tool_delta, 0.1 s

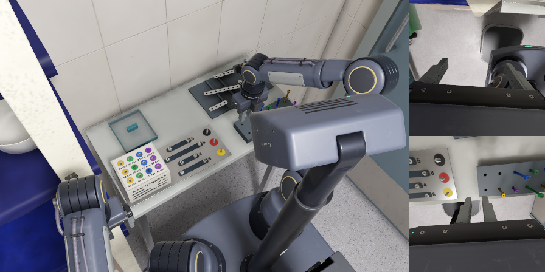R 174 953 699, -1 100 0, 85 1 53, 20. L -194 820 252, 0 100 0, 86 0 52, 110. Base. Camera 1944, 3 84 54, 100 -4 0

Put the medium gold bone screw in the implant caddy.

R490549502499500500500 L500500500500500500500
